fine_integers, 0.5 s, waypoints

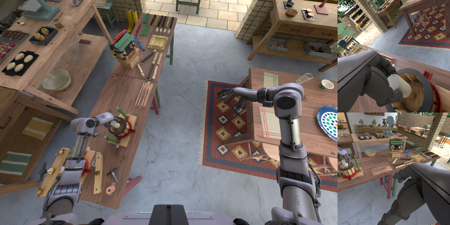R 461 -291 459, -25 42 -87, 86 52 0, 96, tips 15 -12 123, 26 105 124, 5 106 125, -16 106 122, -40 102 103. L 438 395 194, -2 -2 -100, -74 67 0, 31, tips 14 -21 124, 22 -68 126, 5 -68 125, -12 -42 56, -28 -39 51. Base. Head 0 69. Camera 216 0 981, 36 0 -93, 0 -100 0
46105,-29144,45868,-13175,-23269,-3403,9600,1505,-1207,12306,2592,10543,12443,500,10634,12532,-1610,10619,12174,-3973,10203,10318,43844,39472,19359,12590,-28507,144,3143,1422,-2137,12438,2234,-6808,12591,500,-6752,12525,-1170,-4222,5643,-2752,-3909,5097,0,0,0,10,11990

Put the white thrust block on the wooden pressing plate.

46087,-29139,45851,-13174,-23268,-3404,9600,1499,-1201,12307,2592,10539,12445,500,10631,12533,-1610,10615,12175,-3972,10200,10320,43832,39452,18080,12598,-28509,142,1646,1733,-4808,11648,2138,-5240,12162,500,-5563,12035,-1147,-4145,5692,-2729,-3916,5090,-1,-1,0,15,11989
